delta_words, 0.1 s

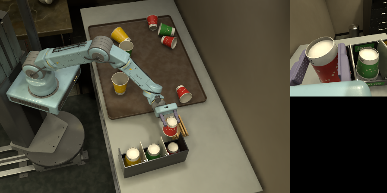R 164 1298 769, 31 0 -95, -95 0 -31, 53. Base. Camera 2335, 4 82 58, 100 -5 0

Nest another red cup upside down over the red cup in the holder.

R right 5 down 1 near 13 tipaway 0 close 1 B500500500
